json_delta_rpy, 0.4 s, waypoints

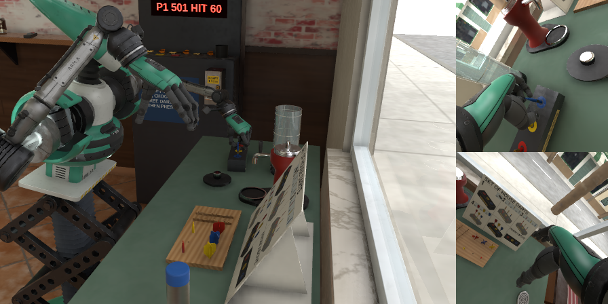R 402 -326 406, 0 0 -100, 100 0 0, 96, tips 15 -12 123, 21 106 124, 4 106 125, -13 107 122, -28 104 102. L 469 396 78, 3 9 -100, -84 54 2, 5, tips 18 -32 106, 18 -62 108, 7 -44 71, -10 -41 63, -22 -40 57. Base. Camera 662 -1153 669, -14 92 -36, 99 16 2

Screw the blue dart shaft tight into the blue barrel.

{"right": {"position": {"x": 0.2, "y": 0.6, "z": 0.1}, "rotation": {"roll": -0.2, "pitch": 0.1, "yaw": 0.0}, "thumb": {"thumb_x": 0.0, "thumb_y": 0.1, "thumb_z": 0.0}}, "left": {"position": {"x": -2.3, "y": 1.7, "z": 2.0}, "rotation": {"roll": 0.1, "pitch": -0.9, "yaw": 40.2}, "grip": 0.07, "thumb": {"thumb_x": -0.2, "thumb_y": 0.6, "thumb_z": -0.5}, "index": {"index_x": -0.1, "index_y": 0.1, "index_z": -0.1}, "middle": {"middle_x": 0.0, "middle_y": -0.1, "middle_z": 2.5}, "ring": {"ring_x": 0.0, "ring_y": 0.4, "ring_z": 2.5}, "little": {"little_x": 0.3, "little_y": 0.4, "little_z": 1.4}}, "base": {"forward": 0.5, "left": 0.2, "turn_left": 0.0}}
